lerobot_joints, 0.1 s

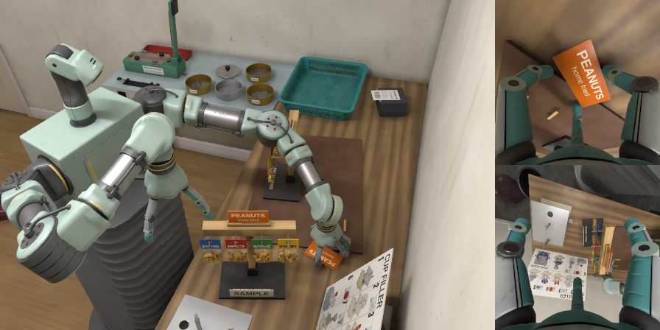R joints 112 21 -74 108 -111 133 135, 379 -56 1183, 0 0 -100, 0 100 0, 142, tips 0 -82 147, 71 41 147, -71 41 147. L joints 83 29 -116 57 115 -77 146, 605 321 782, -1 14 -99, 7 -99 -14, 85, tips 0 50 147, 43 -25 146, -45 -27 147. Torso joints 376. Base. Camera 951 -485 1950, -46 58 -68, 81 58 -5
{"right_j1.pos": 111.5, "right_j2.pos": 21.3, "right_j3.pos": -74.0, "right_j4.pos": 108.4, "right_j5.pos": -111.5, "right_j6.pos": 132.7, "right_j7.pos": 134.8, "right_grip.pos": 100, "right_thumb_x.pos": 0.0, "right_thumb_y.pos": -81.8, "right_thumb_z.pos": 146.7, "right_index_x.pos": 70.7, "right_index_y.pos": 40.8, "right_index_z.pos": 146.7, "right_middle_x.pos": -70.7, "right_middle_y.pos": 40.8, "right_middle_z.pos": 146.7, "left_j1.pos": 82.9, "left_j2.pos": 29.4, "left_j3.pos": -116.3, "left_j4.pos": 57.5, "left_j5.pos": 115.4, "left_j6.pos": -77.5, "left_j7.pos": 146.0, "left_grip.pos": 60, "left_thumb_x.pos": 0.0, "left_thumb_y.pos": 50.0, "left_thumb_z.pos": 146.8, "left_index_x.pos": 42.7, "left_index_y.pos": -24.7, "left_index_z.pos": 146.2, "left_middle_x.pos": -44.7, "left_middle_y.pos": -26.9, "left_middle_z.pos": 146.7, "t1.pos": 375.6, "forward.pos": 0.0, "left.pos": 0.0, "turn_left.pos": 0.0}

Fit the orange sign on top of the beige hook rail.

{"right_j1.pos": 111.5, "right_j2.pos": 21.3, "right_j3.pos": -74.0, "right_j4.pos": 108.3, "right_j5.pos": -111.5, "right_j6.pos": 132.7, "right_j7.pos": 134.8, "right_grip.pos": 100, "right_thumb_x.pos": 0.0, "right_thumb_y.pos": -81.8, "right_thumb_z.pos": 146.7, "right_index_x.pos": 70.7, "right_index_y.pos": 40.8, "right_index_z.pos": 146.8, "right_middle_x.pos": -70.7, "right_middle_y.pos": 40.8, "right_middle_z.pos": 146.8, "left_j1.pos": 83.0, "left_j2.pos": 28.5, "left_j3.pos": -116.9, "left_j4.pos": 56.4, "left_j5.pos": 116.6, "left_j6.pos": -77.9, "left_j7.pos": 151.7, "left_grip.pos": 49, "left_thumb_x.pos": 0.0, "left_thumb_y.pos": 42.6, "left_thumb_z.pos": 146.2, "left_index_x.pos": 32.6, "left_index_y.pos": -19.2, "left_index_z.pos": 145.7, "left_middle_x.pos": -35.1, "left_middle_y.pos": -20.4, "left_middle_z.pos": 146.2, "t1.pos": 375.5, "forward.pos": 0.0, "left.pos": -0.2, "turn_left.pos": 0.0}
